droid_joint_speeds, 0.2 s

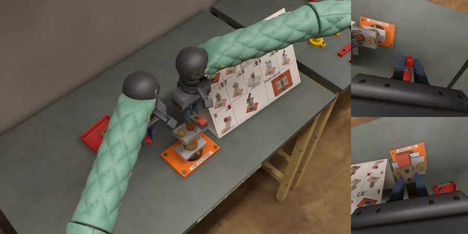R joints -43 145 60 104 -54 83 -113, 709 -122 1078, 0 0 -100, 18 98 0, 25. L joints 114 30 -88 96 -68 102 -122, 736 46 1112, 1 1 -100, 17 99 1, 21. Torso joints 456. Base. Camera 257 503 2060, 39 -47 -79, -79 -61 -2

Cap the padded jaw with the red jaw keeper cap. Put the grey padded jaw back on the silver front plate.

[-0.02, 0.00, -0.02, 0.02, -0.02, -0.04, 0.01, 1.00, 0.00, 0.00, 0.00, 0.00, 0.00, 0.00, 0.00, 1.00, 0.000, 0.000, 0.000, 0.00]
